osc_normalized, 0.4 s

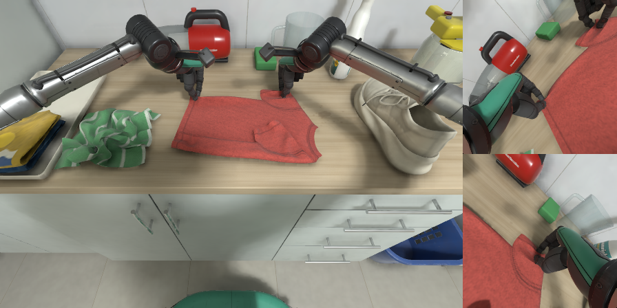R 654 -147 896, 0 -1 -100, 99 11 0, 0, tips 15 40 122, 16 56 123, 7 45 63, -10 43 56, -22 41 51. L 625 97 909, 0 0 -100, -94 33 0, 0, tips 16 -40 123, 17 -54 123, 7 -45 62, -10 -43 56, -22 -42 51. Base. Head 0 46. Camera 131 0 1292, 60 0 -80, 0 -100 0

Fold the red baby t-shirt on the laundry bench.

[-0.024, 0.006, 0.077, 0.000, 0.000, 0.000, 1.00, 0.000, 0.000, 0.000, 0.000, 0.000, 0.000, 0.000, 0.000, 0.000, 0.000, 0.000, 0.000, 0.000, 0.000, 0.000, -0.006, 0.001, 0.006, -0.026, -0.041, 0.011, 1.00, 0.000, 0.000, 0.000, 0.000, 0.000, 0.000, 0.000, 0.000, 0.000, 0.000, 0.000, 0.000, 0.000, 0.000, 0.000, 0.000, 0.000, 0.000, 0.000, 0.000]
